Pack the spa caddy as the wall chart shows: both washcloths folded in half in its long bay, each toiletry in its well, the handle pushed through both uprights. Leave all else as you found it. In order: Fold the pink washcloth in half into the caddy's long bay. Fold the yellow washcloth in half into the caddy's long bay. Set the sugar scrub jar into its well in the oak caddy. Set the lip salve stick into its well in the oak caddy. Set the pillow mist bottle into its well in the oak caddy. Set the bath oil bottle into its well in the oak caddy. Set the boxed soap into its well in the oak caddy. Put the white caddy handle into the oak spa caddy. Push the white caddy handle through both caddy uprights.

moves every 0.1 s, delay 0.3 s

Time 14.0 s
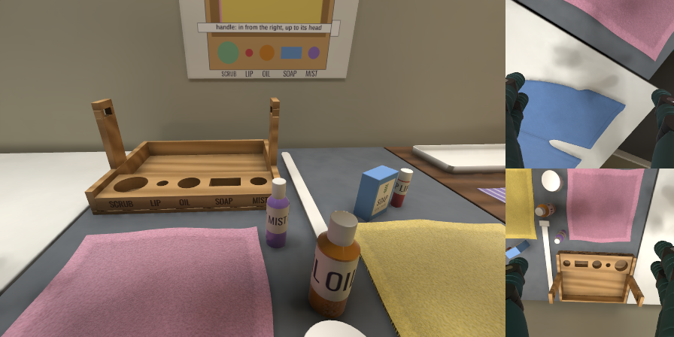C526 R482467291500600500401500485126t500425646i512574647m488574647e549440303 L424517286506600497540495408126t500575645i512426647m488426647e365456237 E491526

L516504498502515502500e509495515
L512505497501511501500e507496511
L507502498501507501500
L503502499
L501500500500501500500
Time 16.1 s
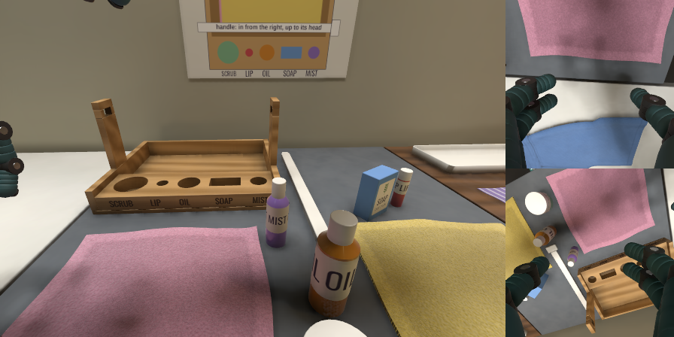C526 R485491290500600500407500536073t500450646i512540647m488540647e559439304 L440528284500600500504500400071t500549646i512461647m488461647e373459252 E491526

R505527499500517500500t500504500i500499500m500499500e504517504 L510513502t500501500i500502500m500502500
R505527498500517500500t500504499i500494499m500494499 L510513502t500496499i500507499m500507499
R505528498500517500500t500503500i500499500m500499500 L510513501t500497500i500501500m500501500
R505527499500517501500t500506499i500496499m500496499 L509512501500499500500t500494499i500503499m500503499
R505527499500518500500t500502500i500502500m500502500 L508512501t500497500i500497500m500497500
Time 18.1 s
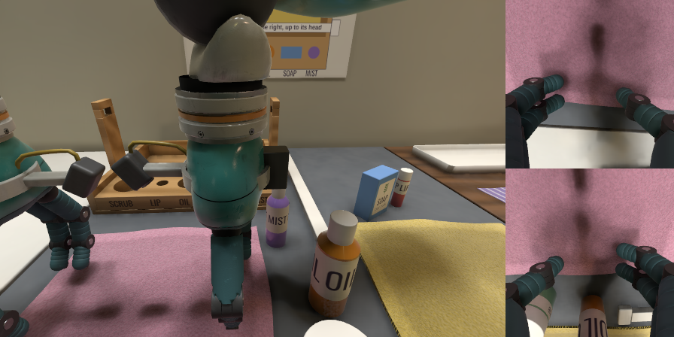C526 R493549288500600500496500600054t500464645i512535646m488535646e563472307 L449550286500600500505500400054t500536645i512466646m488466646e380474262 E491526

hold
L500501500
R502502499 L500504499
R503506499 L501506498
R504508499500499501500 L502508497
R503507499 L502508497
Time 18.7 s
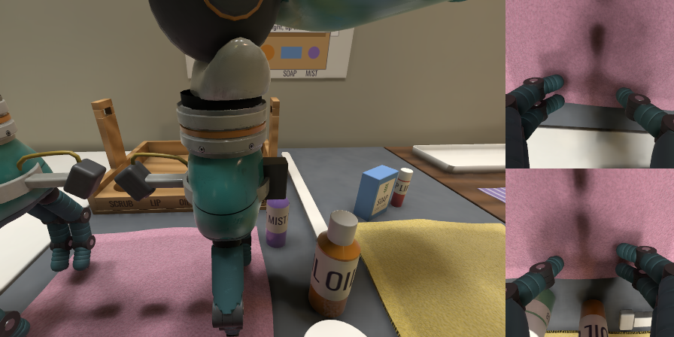C526 R494550287500600500495500600054t500464645i512535646m488535646e564472307 L449551285500600500505500400054t500536645i512466646m488466646e380474262 E491526

R502506499 L501507499
R501506499 L500506500
R500504500 L500504500
R500503500 L500503500
hold
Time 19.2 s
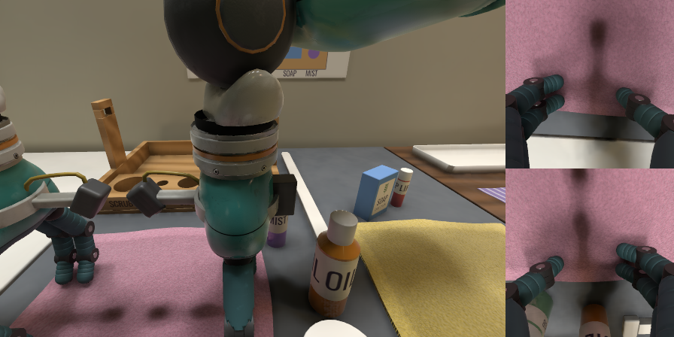C526 R495554287499600500495500600054t500464645i512535646m488535646e565475306 L450554285500600500505500400054t500536645i512465646m488465646e381477262 E491526

hold
R500502500i500500501 Li500499501
Rm500500501 L500501500m500499501
hold
Rm500499501
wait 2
Rt500505500i500495500m500495500 Lt500495500i500505500m500505500
hold
Ri500495500m500495500 Li500505500m500505500
Rt500505500i500494500m500495500 Lt500495500i500505500m500505500
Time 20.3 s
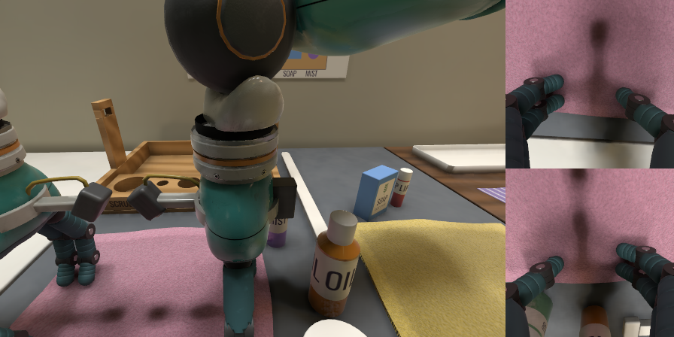C526 R495554287499600501495499600054t500464645i512535647m488535647e565475306 L450555285500600500505500400053t500536645i512466647m488466647e381477262 E491526

Rt500505500m500495500 Lt500495500i500505500m500506500
Rt500505500m500494500 Lt500495500i500506500
Rt500505500i500494500 Lt500495500m500506500
Rt500506500i500494500 Lt500495500m500506500
Ri500494499m500494499 Lt500495500i500506500m500506500
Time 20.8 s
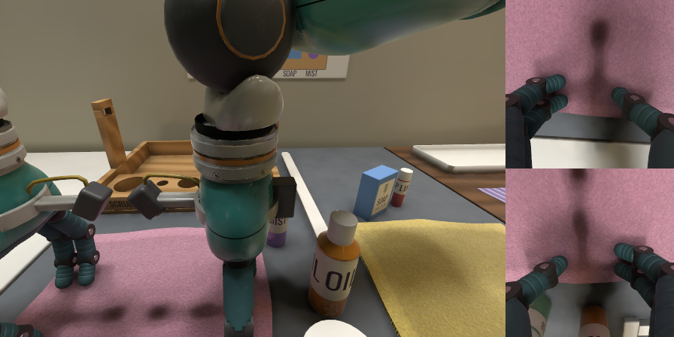C526 R495554287499600501495499600047t500469646i512532647m488533647e565475306 L450555285500600500505500400045t500531646i512468647m488470647e381477262 E491526

Rt500506499i500493499 Lt500494499i500507499m500507499
Rt500507499m500494499 Lt500494499m500507499
Rt500502500i500494500 Lt500494500i500507499m500507499
R501502500t500501500i500494500m500495500 Lt500495500m500507499
Rm500495500 Lt500495500i500505500
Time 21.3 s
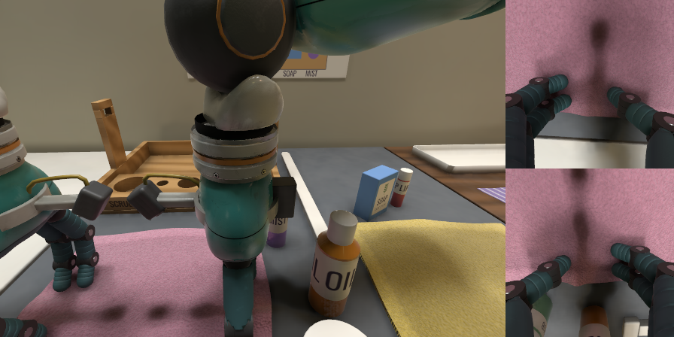C526 R495554287499600500495500600040t500473646i512529647m488530647e565475306 L450555285500600500505500400035t500525645i512472647m488475647e381477262 E491526

Ri500493499m500501500 Lt500494500i500505500m500506500
Ri500493499 Lt500494500i500505500m500506500
Ri500493499 Lt500499500i500506500m500506500
Ri500493499m500501500 Lt500500499i500506499m500507499
Li500506499m500507499
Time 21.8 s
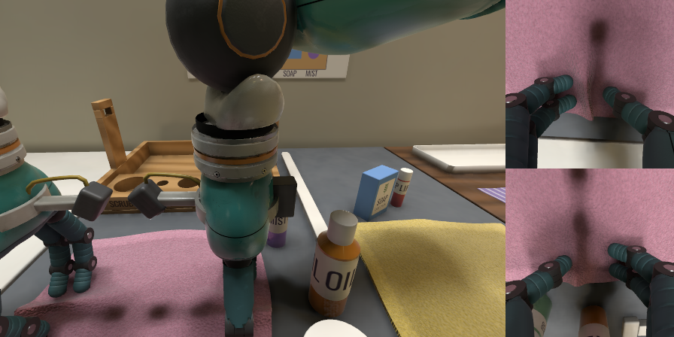C526 R495554287499600500495500600037t500473646i512525647m488528647e565475306 L450554285500600500505500400027t500522647i512476647m488479647e381477262 E491526

Ri500493499 Li500506499m500507499
Rt500503499i500497499m500499500 Li500506500m500507500
Rt500508498i500494498m500495499
Rt500513496i500490497m500491498 Li500505500m500504499
Rt500514496i500489497m500490498 Li500506500m500502499
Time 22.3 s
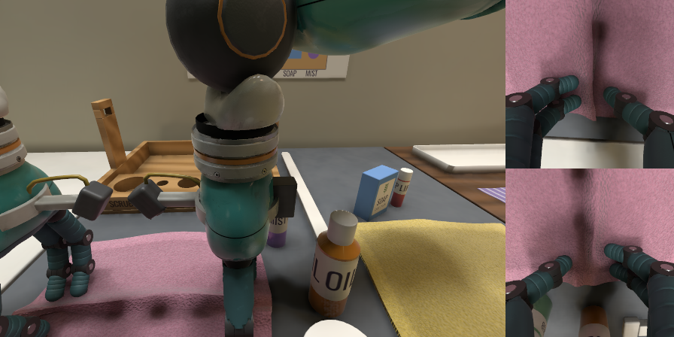C526 R495554287499600500495500600036t500473646i512522647m488528646e565475306 L450554285500600500505500400023t500523646i512482647m488485647e381477262 E491526

Ri500490497m500491498 Li500506500
Rt500507498i500492498m500493499 Li500507499
Rt500506499i500493499m500494499 Lt500497499i500504498m500504498
Lt500492497i500508496m500508497
Rt500505499i500495499m500495499 Lt500487496i500511496m500511496
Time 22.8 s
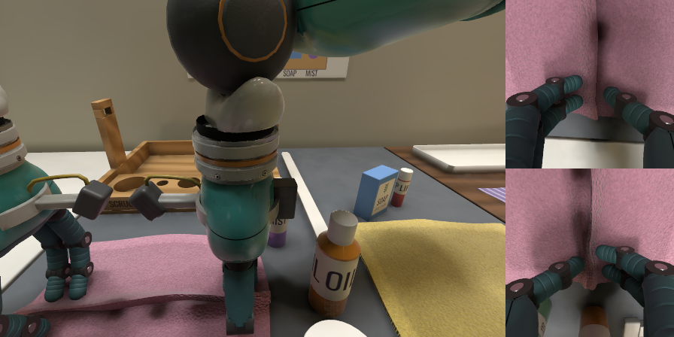C526 R495554287499600500495500600011t500487642i512512644m488518644e565475306 L450554285500600501505501400021t500523646i512485648m488486647e381477262 E491526

Rt500505499i500494499 Lt500487495i500510496m500510496
Rt500505499m500496500 Lt500491497i500508497
Rt500506498i500493498m500496500 Lt500492498i500507498m500507498
Lt500493498
Rt500507498i500492498m500496499 Lm500508498
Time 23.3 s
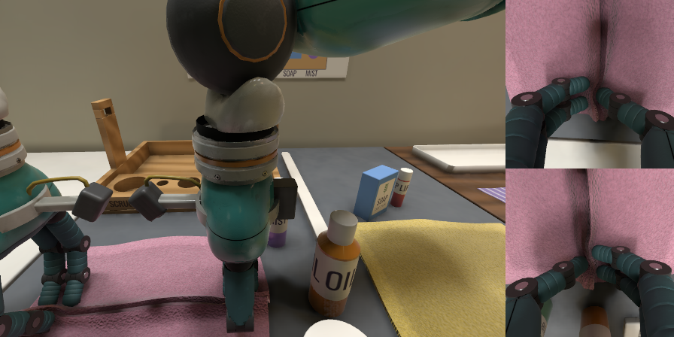C526 R495554287499600500495500600005t500490643i512510645m488513644e565475306 L450555285500600500505500400005t500514643i512492645m488492645e381477262 E491526

Rm500496499 Lt500492497i500508497
R499500500 L500500499m500509497
R499498500t500508497i500492497m500495499 L501498499
R498494500i500491497 L501494500
R498489500 L502489500t500491497
R499486500t500509496m500495498 L501486500
R500486500 L501486500
R500489499i500491496 L500489500i500507497m500509496
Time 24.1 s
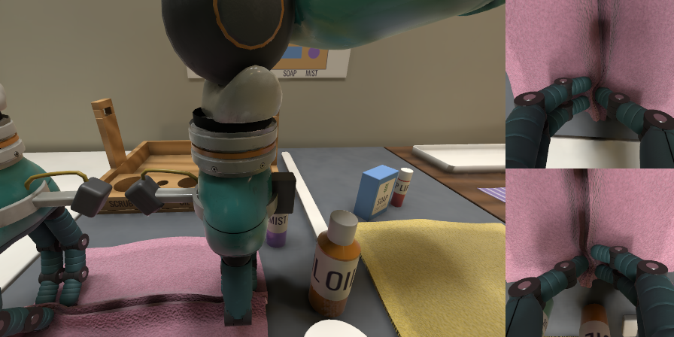C526 R494552287500600500495500600003t500490644i512509646m488512645e565474306 L450552284500600500505500400003t500514644i512494645m488494646e381476262 E491526

R500493499 L500493500
L500497500
hold
R500500500
hold
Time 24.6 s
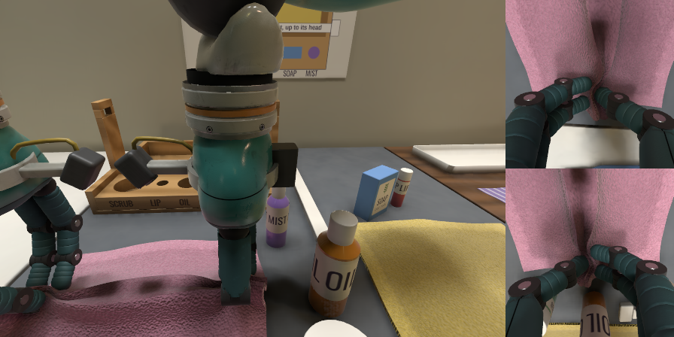C526 R494547287499600500495500600003t500490644i512509646m488512645e565471307 L451547284500600500505500400003t500514644i512494645m488494646e380473262 E491526

L500500500
R500497501 L500497500
R500491502 L500491501
R500480503 L500480503
R500467504 L500467505
R500457506 L501457507
R499451506e502467498 L501451507500501500500
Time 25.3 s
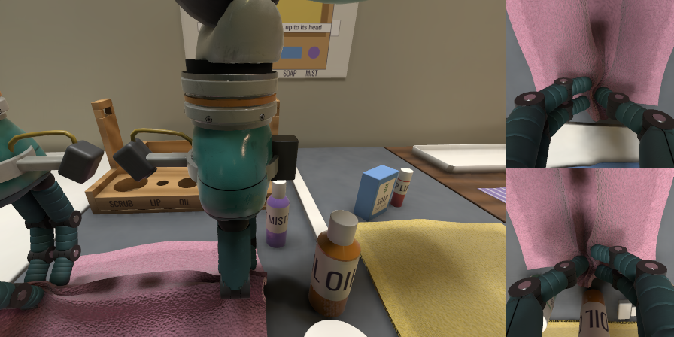C526 R494544287500600500495500600003t500490644i512509646m488512645e566468307 L451544285500600500505500400003t500514644i512494645m488494646e380471262 E491526

R499449509 L500449509
R500450514501501500500 L500450513
R500456522 L499455522501500500500i500507497
R499462533502500499500 L499462533502500500500e509481507
R498472542503500499500 L499473542503500500500e511487510
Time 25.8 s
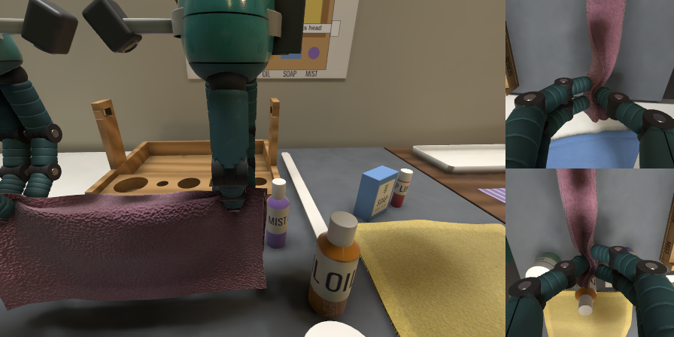C526 R494519291499600500495499600003t500490644i512509646m488512645e568452305 L451520289500600500504500400003t500514644i512494645m488494646e381457263 E491526

R498483548504500500500 L498483548504500500500e515495514
R498491551505500500500 L498491551504500500500e516499515
R498496552505500500500 L498496552505500501500
R498498552506500500500 L497498552506500501500
R498502552507500501500 L497502551507500500500
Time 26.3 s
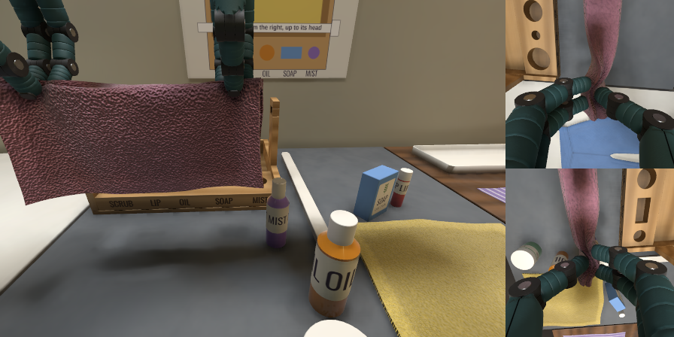C526 R494503313500600506495494600003t500490644i512509646m488512645e568446305 L450503311500600505504505400003t500514644i512494645m488494646e388451269 E491526

R498506552509500501500e490503502 L497507551508500500500
R498511551510500500500e488505502 L498511551510500501500
R498513550511500500500e488508502 L498514550511500501500
R497515549511500501500e488510502 L497516550511500501500
R497517549511500501500e486512502 L497518549511500501500
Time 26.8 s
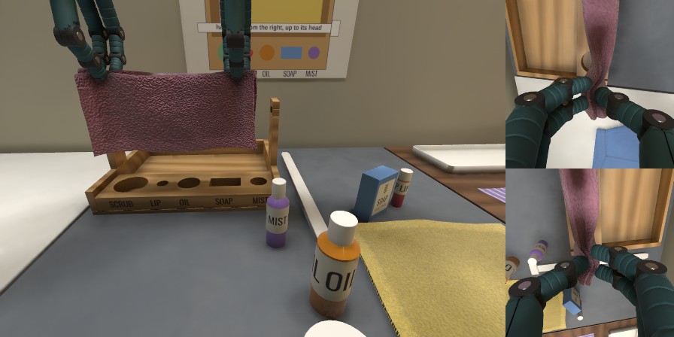C526 R493504342499598518496482598003t500491643i512509646m488512645e563449306 L449505339499599517504517401003t500513644i512494645m488494646e398455277 E491526

R498517549511500501500m500495498 L497518549512500500500i500508497
R497516548511500501500 L498517548512500500500
R497517546511500500500 L498517546510500501500
R498516540510499500500t500508497 L498516540509500501500t500491497
R499516530507499501500 L498517531507500500500
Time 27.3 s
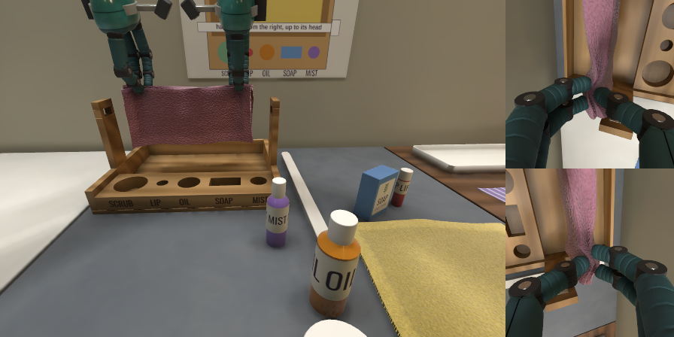C526 R491512369499593536496464593002t500491643i512509646m488512645e554455307 L447513367499593536504536407002t500513644i512494645m488494646e409461284 E491526

R499518517504500501500 L499519517505500500500
R499522502m500494498 L500522503502500500500t500491496m500509496
R499524490500500500500 L500524491499500500500
R500521483498500500500i500490496e510504501 L501522483498500500500i500509496
R501520479496500500500 L501520479497500500500
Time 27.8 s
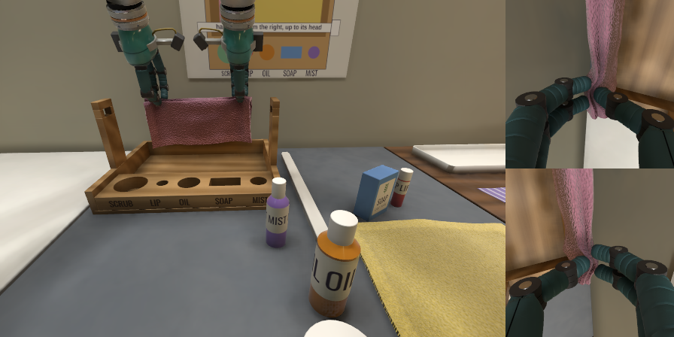C526 R491521385498589546496454589002t500492643i512509646m488512645e546464306 L447522383498589546504546411002t500513644i512494646m488494646e418468287 E491526

R501520477495500500500t500508497 L501520476496500500500
R501524475494500500500 L501523475494500500500
R501524477494500500500 L501524477494500500500
R502524479494500499500i500489496 L501524479494500499500
R502525479494500499500 L501525480493500499500
